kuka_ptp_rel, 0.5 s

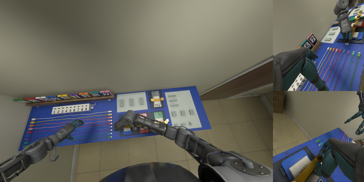R joints 10 10 -63 89 44 -62 -56, 232 121 26, -1 0 -100, -33 95 1, 10, tips 15 29 107, 18 64 108, 6 44 64, -10 41 57. L joints 40 106 -100 125 -7 2 66, 252 414 155, 0 0 -100, -82 57 0, 96, tips 15 12 123, 21 -106 124, 4 -106 125, -13 -107 122. Torso joints 584. Base. Head -9 69. Camera 215 -9 864, 36 -6 -93, -15 -99 0

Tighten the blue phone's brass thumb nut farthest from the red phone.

R: PTP_REL {A1 -3.36, A2 0.72, A3 1.66, A4 2.50, A5 -5.78, A6 3.02, A7 7.93}
R: GRIP(0.0)
R: SET_thumb({thumb_x -0.2, thumb_y -2.1, thumb_z 0.8})
R: SET_index({index_x -0.3, index_y 1.5, index_z 0.6})
R: SET_ring({ring_x 0.0, ring_y 1.0, ring_z -0.9})
L: PTP_REL {A1 -0.05, A2 -0.01, A3 0.07, A4 -0.01, A5 0.00, A6 0.00, A7 0.02}
